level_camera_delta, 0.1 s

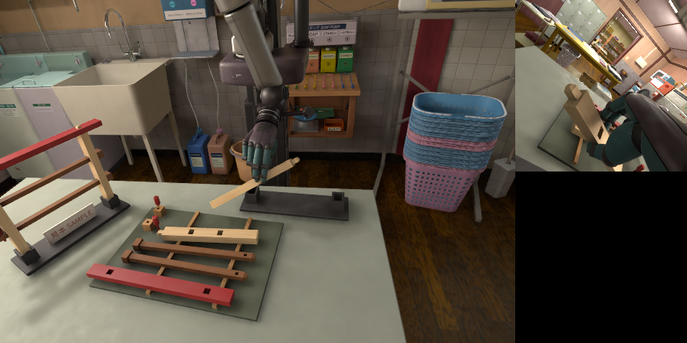R -22 450 658, -17 91 -38, -21 -41 -89, 25, tips 17 25 125, 22 65 126, 4 65 126, -10 40 66, -21 39 60. Base. Camera 590, -4 55 83, 100 8 0

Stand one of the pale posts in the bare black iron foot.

R544475504488486473485t501520494i499491497m500490496r500500499l501500500
